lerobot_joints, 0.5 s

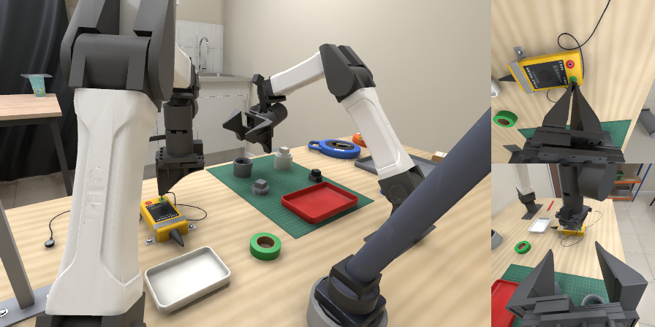R joints 5 41 75 86 21 60, 428 -97 166, -20 92 -33, 96 26 13, 75. L joints 34 31 80 70 90 -77, 411 114 53, -1 0 -100, 93 -36 -1, 6. Camera -121 280 352, 74 -55 -39, -58 -81 5
{"right_j1.pos": 4.6, "right_j2.pos": 41.1, "right_j3.pos": 74.7, "right_j4.pos": 85.5, "right_j5.pos": 20.7, "right_j6.pos": 59.6, "right_grip.pos": 100, "left_j1.pos": 34.1, "left_j2.pos": 31.2, "left_j3.pos": 79.6, "left_j4.pos": 69.7, "left_j5.pos": 90.0, "left_j6.pos": -76.9, "left_grip.pos": 8}

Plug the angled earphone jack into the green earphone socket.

{"right_j1.pos": 4.6, "right_j2.pos": 41.1, "right_j3.pos": 74.7, "right_j4.pos": 85.5, "right_j5.pos": 20.7, "right_j6.pos": 59.6, "right_grip.pos": 100, "left_j1.pos": 34.2, "left_j2.pos": 31.2, "left_j3.pos": 81.2, "left_j4.pos": 67.9, "left_j5.pos": 90.2, "left_j6.pos": -76.8, "left_grip.pos": 1}
